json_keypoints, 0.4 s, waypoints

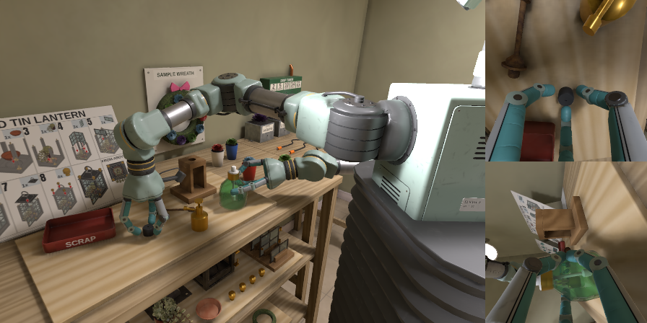R 321 438 76, -1 98 -21, -50 -19 -85, 49, tips 0 -8 147, 9 3 147, -69 39 148. L 133 650 34, 0 0 -100, -47 -88 0, 38, tips 0 26 147, 25 -14 146, -22 -13 147. Base. Camera -471 429 450, 93 -1 -37, 0 -100 2
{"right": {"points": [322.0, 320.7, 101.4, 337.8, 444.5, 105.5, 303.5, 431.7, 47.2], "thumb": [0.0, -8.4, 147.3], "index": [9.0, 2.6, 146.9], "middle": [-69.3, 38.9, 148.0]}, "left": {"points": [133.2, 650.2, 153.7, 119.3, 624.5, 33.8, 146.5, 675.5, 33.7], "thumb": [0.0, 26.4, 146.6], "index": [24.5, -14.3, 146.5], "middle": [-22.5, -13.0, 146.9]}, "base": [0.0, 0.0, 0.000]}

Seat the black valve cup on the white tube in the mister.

{"right": {"points": [322.0, 320.9, 101.1, 334.1, 443.2, 98.7, 307.3, 433.2, 53.1], "thumb": [0.0, -7.7, 147.0], "index": [-4.3, 8.2, 142.2], "middle": [-52.0, 30.3, 152.9]}, "left": {"points": [132.9, 650.1, 149.3, 122.8, 631.5, 29.4, 142.6, 668.6, 29.3], "thumb": [0.0, 18.1, 146.6], "index": [18.2, -10.0, 146.5], "middle": [-14.5, -8.3, 147.0]}, "base": [0.1, 0.0, 0.000]}
